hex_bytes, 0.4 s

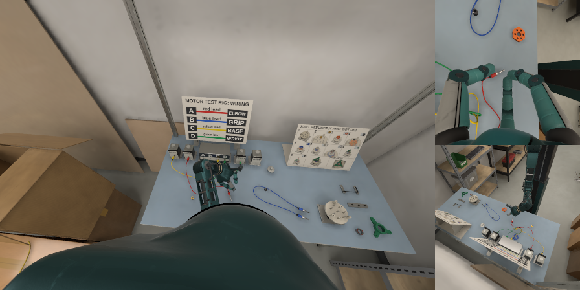R 78 745 274, 44 85 -30, -56 0 -83, 17, tips 0 -35 153, 7 4 153, -7 4 152. Base. Camera 912, 0 81 59, 100 0 0

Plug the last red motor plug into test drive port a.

5F37AE962579719C51E6F800800800800800800800800800800800800
